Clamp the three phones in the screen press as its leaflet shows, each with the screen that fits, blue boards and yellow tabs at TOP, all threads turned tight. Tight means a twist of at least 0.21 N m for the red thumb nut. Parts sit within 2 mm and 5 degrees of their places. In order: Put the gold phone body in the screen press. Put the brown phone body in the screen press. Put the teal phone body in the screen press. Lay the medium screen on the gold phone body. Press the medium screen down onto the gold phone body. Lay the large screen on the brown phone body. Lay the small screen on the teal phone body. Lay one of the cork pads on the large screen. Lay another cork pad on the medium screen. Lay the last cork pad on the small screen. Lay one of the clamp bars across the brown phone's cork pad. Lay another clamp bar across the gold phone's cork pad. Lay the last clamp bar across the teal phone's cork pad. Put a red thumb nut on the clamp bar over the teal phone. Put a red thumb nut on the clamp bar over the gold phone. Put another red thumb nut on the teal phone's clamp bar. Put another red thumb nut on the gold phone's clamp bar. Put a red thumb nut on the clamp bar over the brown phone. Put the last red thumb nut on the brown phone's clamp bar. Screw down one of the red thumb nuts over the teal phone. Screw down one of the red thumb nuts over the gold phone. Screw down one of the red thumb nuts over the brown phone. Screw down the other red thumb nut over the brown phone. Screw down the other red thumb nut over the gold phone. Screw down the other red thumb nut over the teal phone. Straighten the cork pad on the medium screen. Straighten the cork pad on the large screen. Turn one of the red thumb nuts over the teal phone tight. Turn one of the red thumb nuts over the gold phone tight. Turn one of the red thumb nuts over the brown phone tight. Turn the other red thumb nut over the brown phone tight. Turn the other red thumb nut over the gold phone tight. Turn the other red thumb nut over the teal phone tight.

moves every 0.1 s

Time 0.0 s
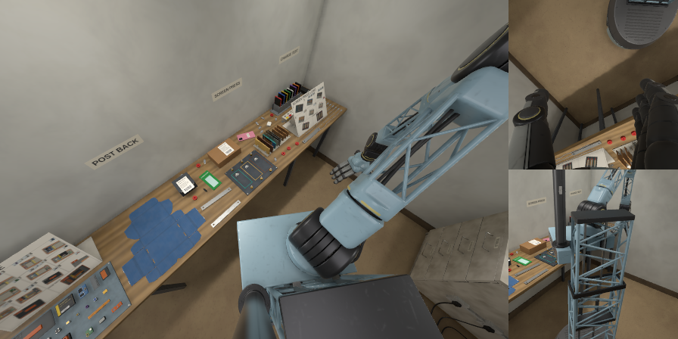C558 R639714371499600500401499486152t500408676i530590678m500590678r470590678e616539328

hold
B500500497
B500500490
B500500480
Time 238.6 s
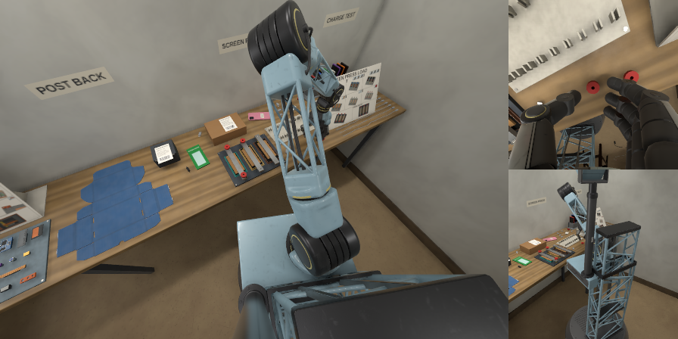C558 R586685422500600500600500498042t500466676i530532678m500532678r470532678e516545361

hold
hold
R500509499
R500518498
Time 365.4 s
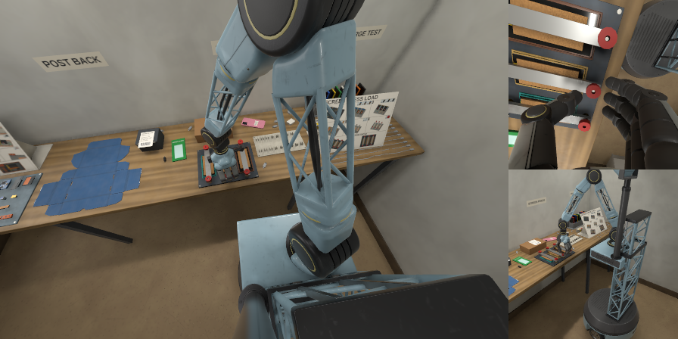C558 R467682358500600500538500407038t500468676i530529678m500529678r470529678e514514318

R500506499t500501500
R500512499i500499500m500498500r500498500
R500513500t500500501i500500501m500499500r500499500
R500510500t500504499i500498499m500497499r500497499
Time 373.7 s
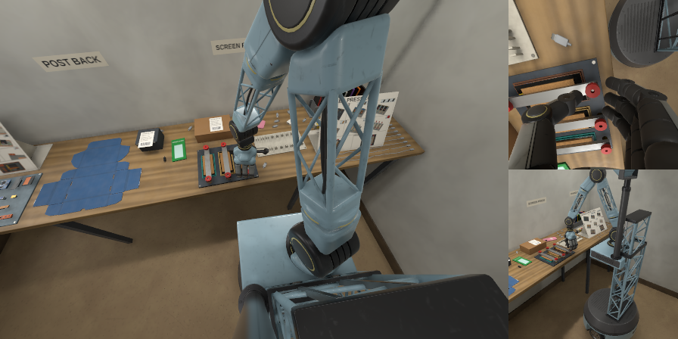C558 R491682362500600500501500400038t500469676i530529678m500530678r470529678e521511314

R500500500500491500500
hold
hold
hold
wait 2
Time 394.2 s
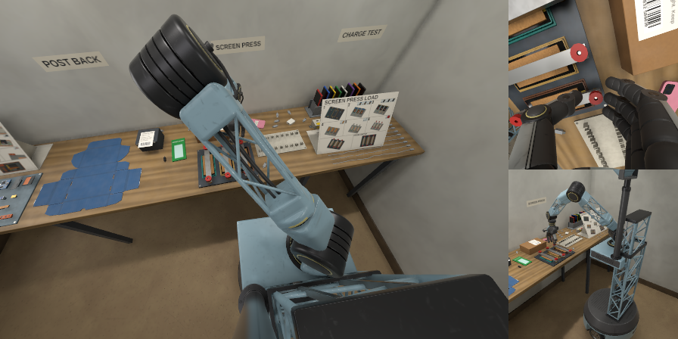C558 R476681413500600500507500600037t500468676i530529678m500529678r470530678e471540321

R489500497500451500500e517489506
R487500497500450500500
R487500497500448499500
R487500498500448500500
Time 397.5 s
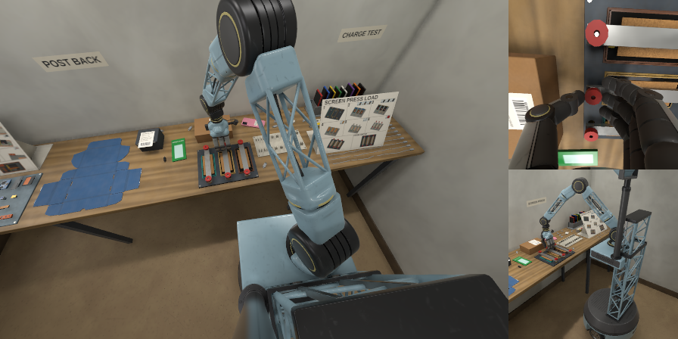C558 R456688408501600500520500402028t500474676i530523678m500525678r470523678e502534343

Rt500507498i500497499m500497499r500497499
Rt500508497i500497499r500496499
R500500499500503500500t500509497i500496499m500496499r500496499
R500500499501521500500t500511496i500496499m500495499r500496499
R500500499501541501500t500512496i500496499m500493499r500496499e482499487
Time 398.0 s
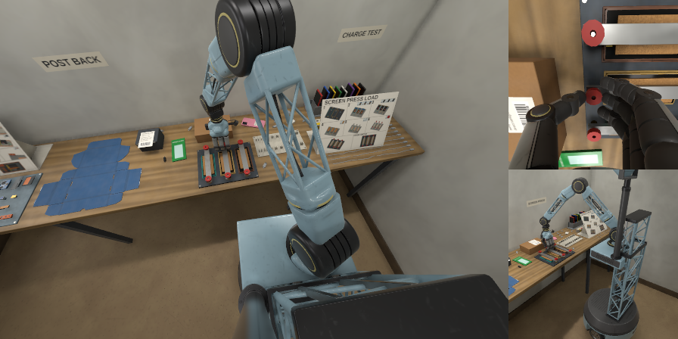C558 R456688409501600500515500401026t500476675i530520677m500525677r470520677e500534342

R500500499500550501500
R499500498500551500500t500511497
R498500498500552500500t500510497e476502484
R498500498501552500500t500509497m500494498
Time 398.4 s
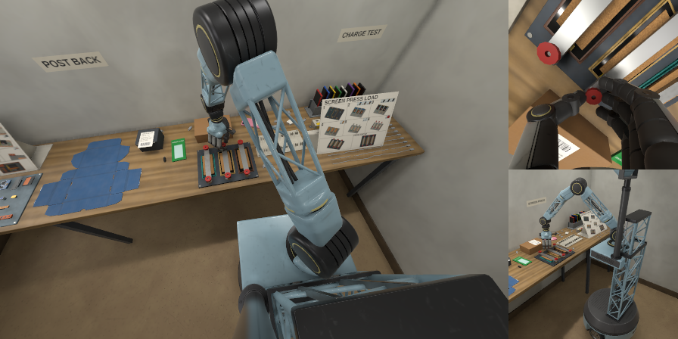C558 R456688409500600500437500422025t500476676i530517676m500524678r470517676e491535336

R498500498501552500500t500508497i500501500m500495498r500501500
R497500498500552500500t500507498m500496499
R497500498500552500500i500501501e476507485
R498500496500551500500t500509497
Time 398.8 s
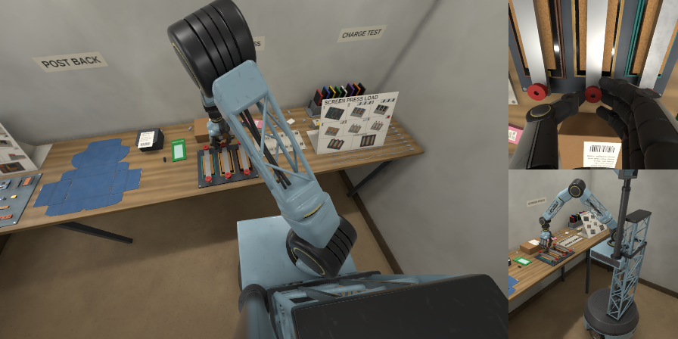C558 R456688409500600500402500479025t500474676i530518676m500523678r470517676e482537330

R497500495500550501500e477507484
R497500498500550501500e477508485
R497501499500550500500t500509497
R496501499500550500500m500497499
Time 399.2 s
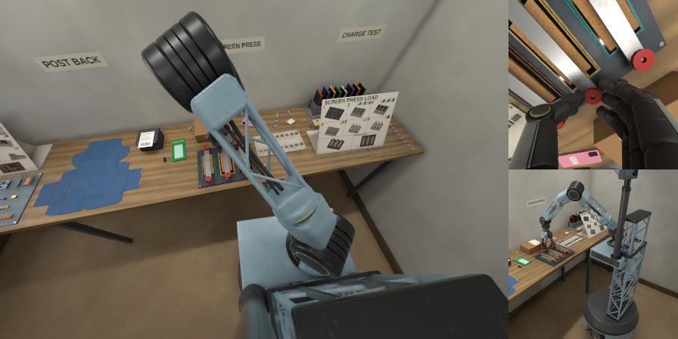C558 R457689409500600500415500552027t500474676i530518677m500524678r470518676e473540325

R496500498500549501500e479511486
R492500496500549501500t500511496m500497499e478512484
R487500494500550501500m500497499e477512484
R482500493500550502500t500511497e478513484
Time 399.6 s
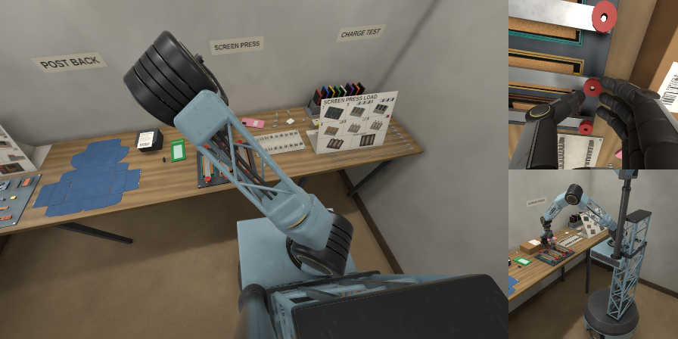C558 R460689410503600500478500598023t500474676i530519678m500521677r470518676e464545320

R477500493500550503500i500498499e478513483
R472500495501550504500m500499500e478514483
R505503501500492498500i500497499r500499500e503499503 B500500500
R525503505t500506498m500492498
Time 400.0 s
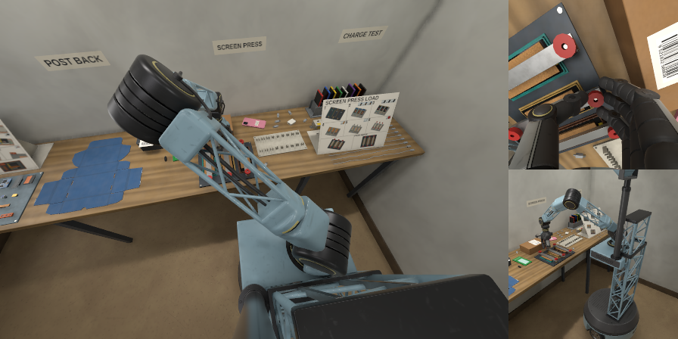C558 R459689409503600500522499597025t500479675i530518677m500527678r470518676e460549316

R525501506t500506498
R512502505500497500500m500495499
Rm500498500r500499500
R499498498t500490502i500507501m500505501r500507501
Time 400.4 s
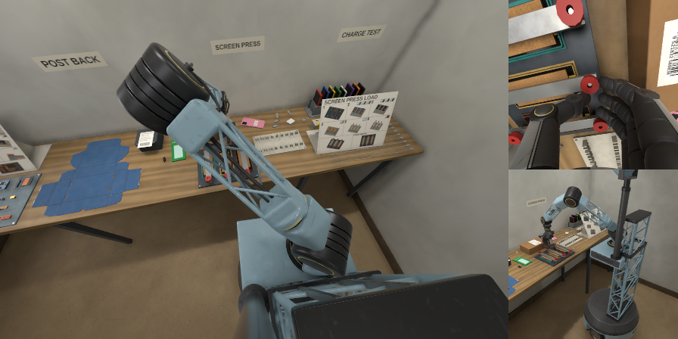C558 R464689410505600500506500600012t500484673i530518677m500519677r470517676e462548319

R500493498t500488503i500509501m500506501r500508501
R498491498t500491502i500506501m500504501r500506501
R498489499500499501500t500493501i500505500m500505501r500506501
R497489500500499502500i500502500
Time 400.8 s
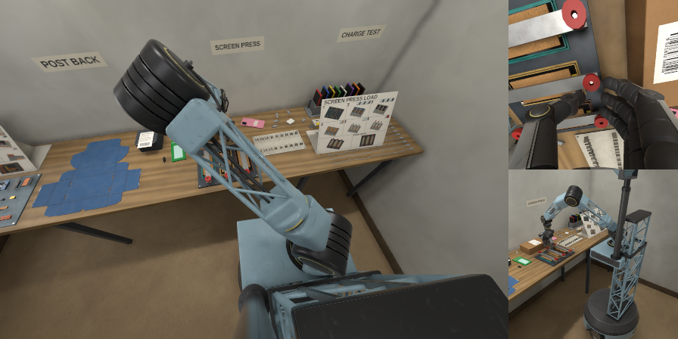C558 R463685409504600500505500600027t500474675i530526678m500524678r470524677e463545317

R492490499500500503500t500495500i500504500m500505500r500506500
R485492498500500503500t500496500m500504500r500504500
R481495497
R484499497
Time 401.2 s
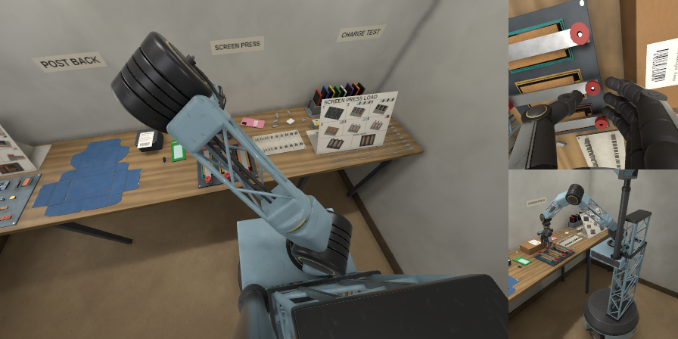C558 R457682408500600500505500600037t500469676i530529678m500529678r470529678e464543315

R491501498
R498500500
hold
hold
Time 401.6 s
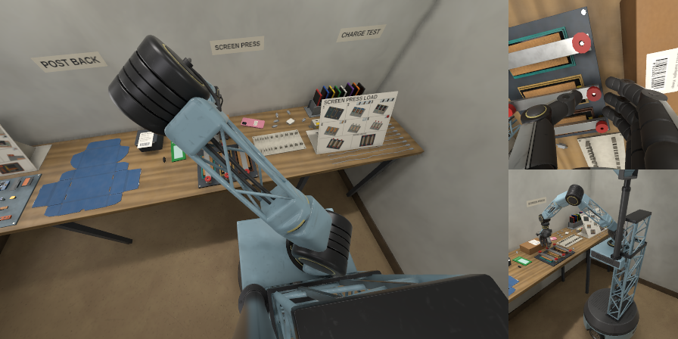C558 R454682408501600500505500600038t500468676i530529678m500530678r470530678e463544315

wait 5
R501500501
hold
hold
hold
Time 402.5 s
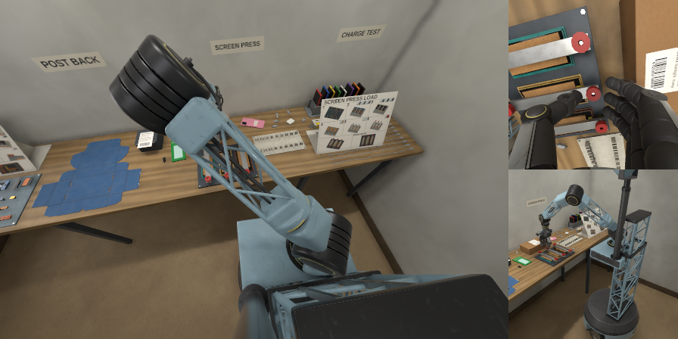C558 R455682408501600500505500600038t500468676i530529678m500530678r470530678e463544315

R504506500i500499500m500499500
R508513501t500504499i500498499m500498499r500498499e498506506
R507514502t500502500i500497500m500497500r500498500e497507506
R502511501i500499500m500499500r500499500e497505504
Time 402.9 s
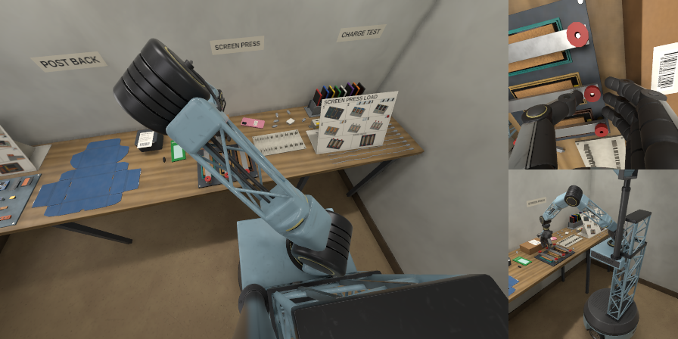C558 R457687409501600500505500600034t500470675i530527678m500528678r470528677e463546317

R500506499t500508498i500496499m500496499r500496499
R500503500t500502500i500498500m500498500r500499500
Rt500503501i500496501m500496501r500497501
Rt500497501i500497501m500497501r500497501
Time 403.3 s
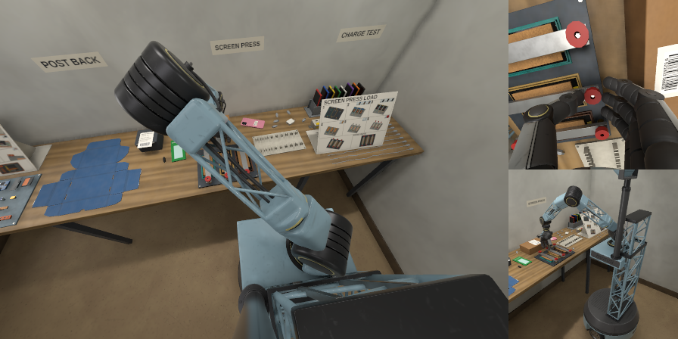C558 R457688409501600500505500600029t500472676i530525678m500525678r470526678e462547318

R501500500
Rt500506498i500498499m500498499r500498499
Rt500512497i500495498m500495498r500496499
Rt500514496i500495498m500494498r500496498
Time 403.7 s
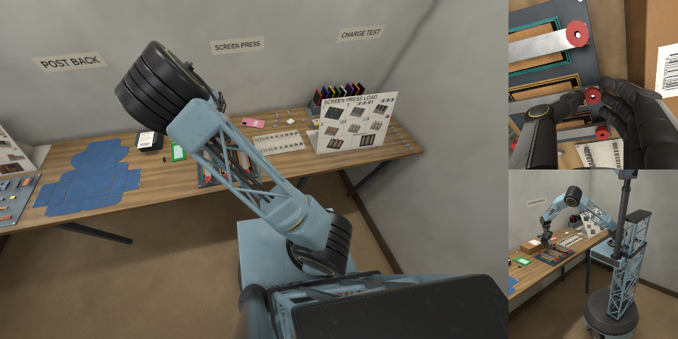C558 R457688409501600500505500600026t500474675i530520677m500523678r470522677e462547318

Rt500518494i500493498m500490497r500493498
R500500501500504500500t500519493i500493498m500489496r500494498
R500500502500520500500t500519493i500494498m500487496r500494498
R501500502500536500500t500519493i500496499m500486496r500496499e486512492
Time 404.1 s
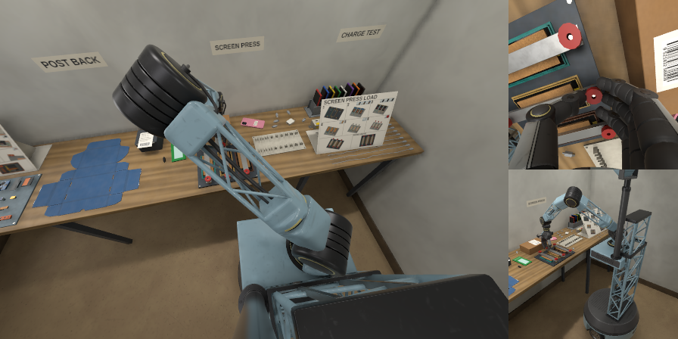C558 R457689408501600499525501597024t500476675i530513675m500524678r470515675e461548317

R500500502501532500500
R500500502501516500500m500485496
hold
Rm500484495
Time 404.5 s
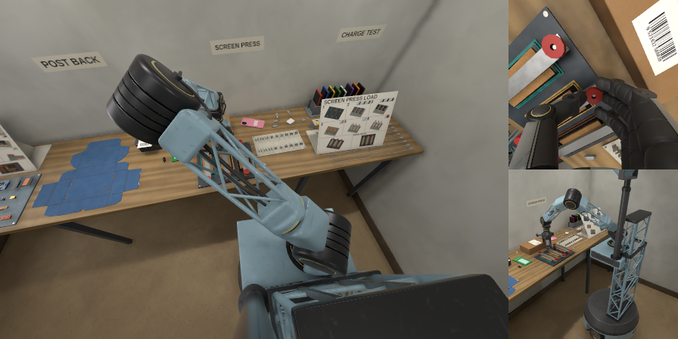C558 R457688408501600500544500590024t500477675i530512675m500525679r470514675e458550315

Rt500517494m500485495
Rt500508497m500493498
Rt500499500m500499500
Ri500501500m500501500r500501500
hold
Rt500501500i500502500m500502500r500502500
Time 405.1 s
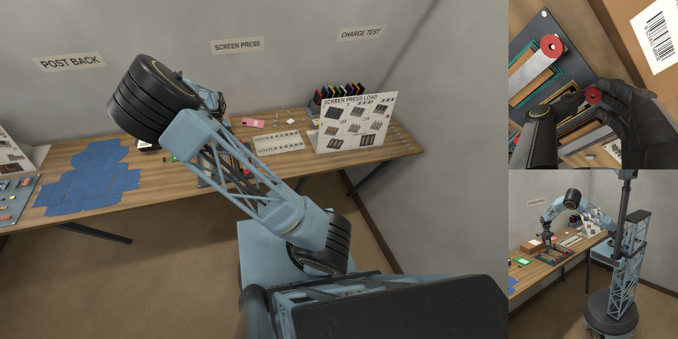C558 R457688408501600500545500589028t500474675i530512675m500525679r470514675e458550315

Rt500500499i500503500m500502500r500503500
Rt500496500i500507501m500505500r500507501
Rt500495500i500511502m500503500r500510502
Rt500494501i500511503r500509503
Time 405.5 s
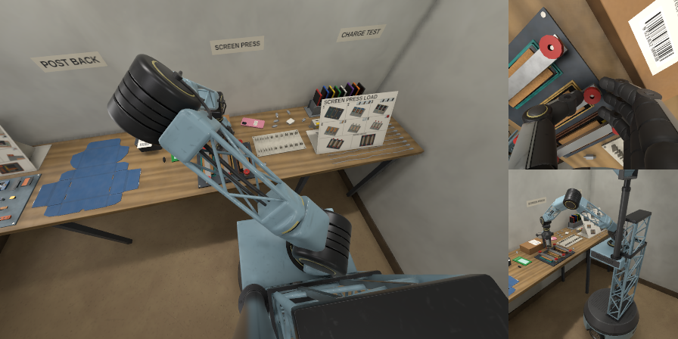C558 R457688409501600500545500589036t500470675i530521676m500529679r470522676e458550315

Rm500499499r500506502
R500497500500488500500t500494500i500506501m500500499r500505501
R500491500500468500500t500495501r500504501e514486504
R501486500500455500500t500499500i500503500m500501500e520480505
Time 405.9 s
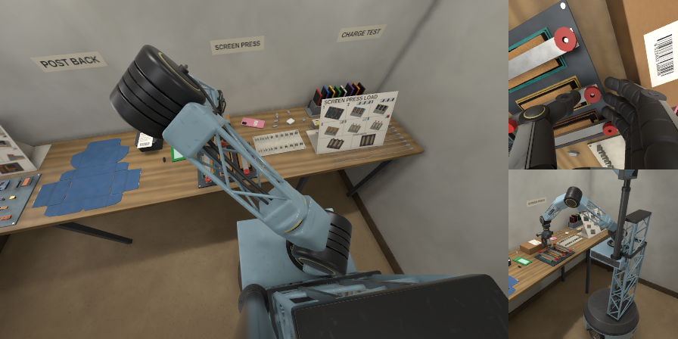C558 R457686409500600500515500599040t500465676i530528678m500529678r470528678e460547316

R501484500500451500500t500502500e523478506
R500486500500451500500t500503500e524480506
R499492500500452500500e522484508
R496497499500452500500e519488509
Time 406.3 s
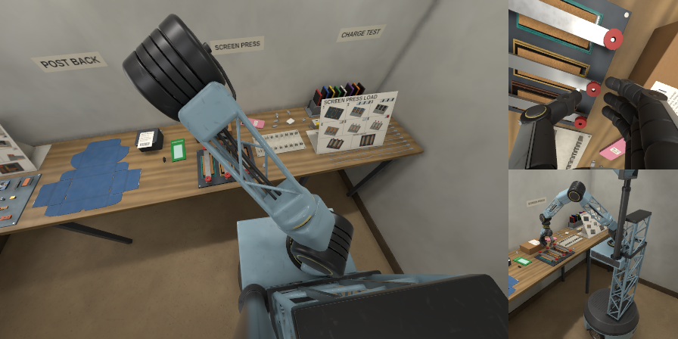C558 R456681409500600500444500583038t500468676i530529678m500529678r470529678e470539319

R492499498500451500500e517491510
R488500497500450500500e515493510
R485500497500449500500e514495510
R481500497500448500500e513496510
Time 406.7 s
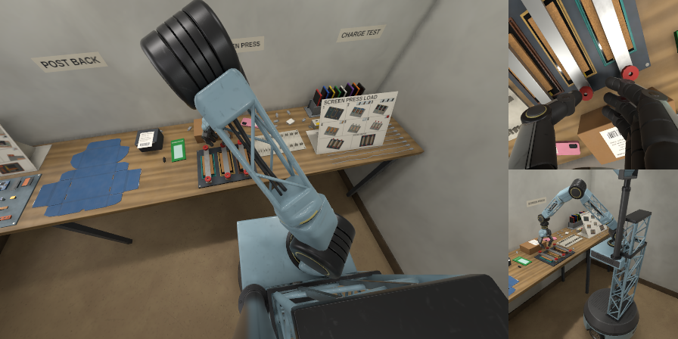C558 R451681407500600500402500521038t500468676i530529678m500529678r470529678e477536323

R479500496500447500500e512497510
R478500495500447500500e511498510
R478500495500448500500e510500511
R478500495500447500500e510500511
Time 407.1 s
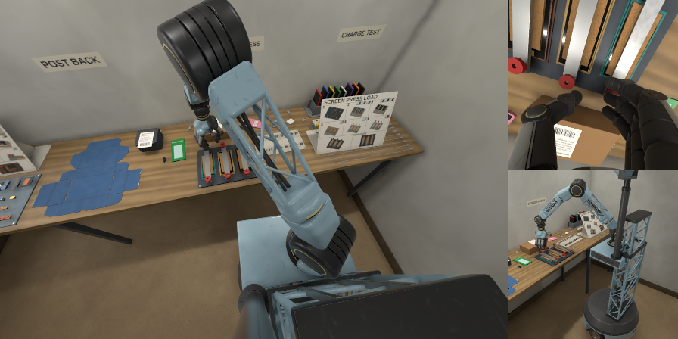C558 R441681405500600500417500444038t500468676i530529678m500529678r470529678e482535327

R479501496500447500500e510501512
R482501497500447500500e511502513
R486501497500448500500e512502514
R490500498500449500500e513501514
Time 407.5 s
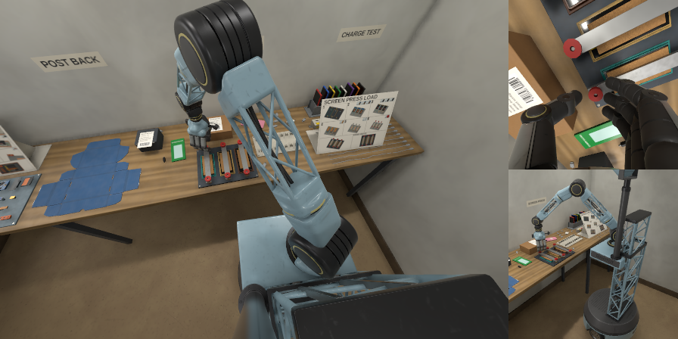C558 R433682404500600500483500401038t500468676i530529678m500529678r470529678e486536333

R493500498500451500500e513501514
R497501499500469500500
R499501500500489501500
hold
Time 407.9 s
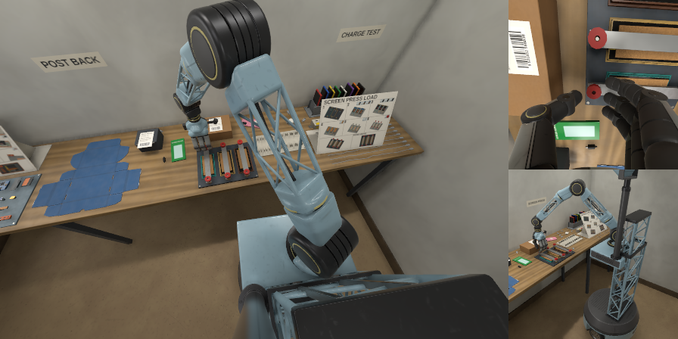C558 R432682403500600500522500402038t500468676i530529678m500529678r470529678e490536337

hold
hold
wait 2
R500507498t500501500
R499514497i500499500m500499500r500498500
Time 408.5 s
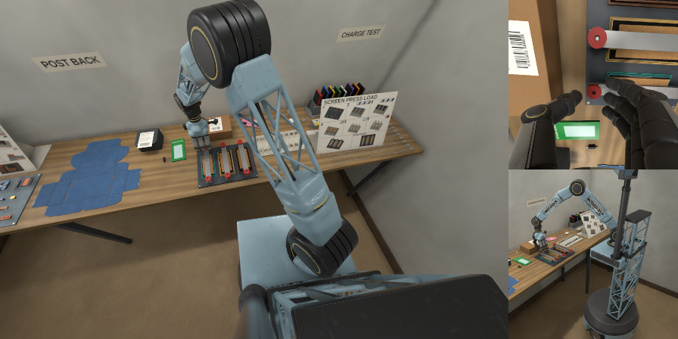C558 R432683403499600500521501402038t500468676i530529678m500529678r470529678e490537338

R499515498i500501500m500501500r500499500
R499510500t500504499i500498500m500498500r500497499
R500505500500500500500t500501500i500499500m500499500r500498500
R500503500t500504500i500496500m500496500r500495500
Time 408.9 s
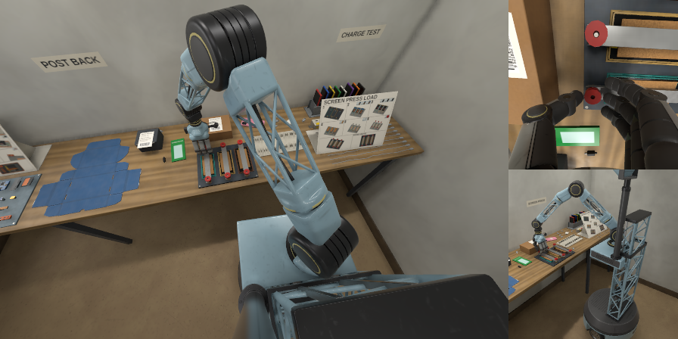C558 R431688403500600500521500402035t500470675i530528678m500528678r470527678e488539339

Rt500504500i500496500m500496500
Rm500496500
Rt500502500i500500501m500499500
Rt500508498i500498499m500497499r500496499
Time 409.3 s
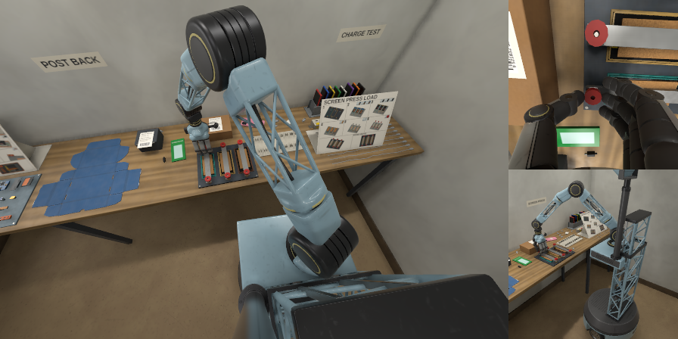C558 R431688403500600500521500402029t500473676i530525678m500525678r470523678e488539339

Rt500513496i500495498m500495498r500494498
R500500500500503500500t500514495i500494498m500494498r500494498
R500500499500521500500t500513495i500495499m500493498r500495498
R500500498500541500500t500514495i500495499m500490498r500495499e483500485
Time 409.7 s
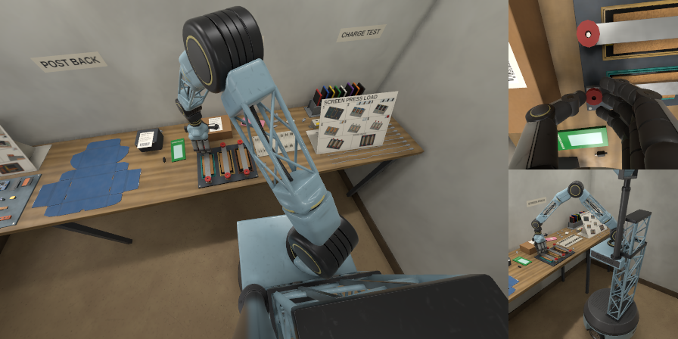C558 R431688403500600500500500400026t500476675i530519676m500525677r470516676e487540338

R500500498500550500500t500513496
R499500498500550500500i500498500r500498500
R499500498500550500500t500512496m500491498e481502483
R499500498500550500500t500510496i500501500m500492498r500501500
